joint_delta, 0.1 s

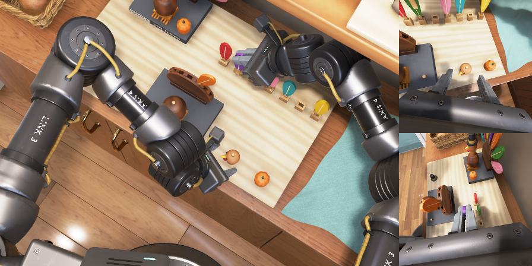R joints 78 14 -75 71 -61 2 -116, 637 29 170, 14 63 -77, 98 -20 1, 5. L joints 85 6 -111 123 -65 -51 -16, 433 -9 81, 46 -34 -82, -59 -80 0, 58. Torso joints 753. Camera 137 -52 1278, 27 9 -96, 35 -93 1

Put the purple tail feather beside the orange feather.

R517472516555478463577495 L501499501500499503499500
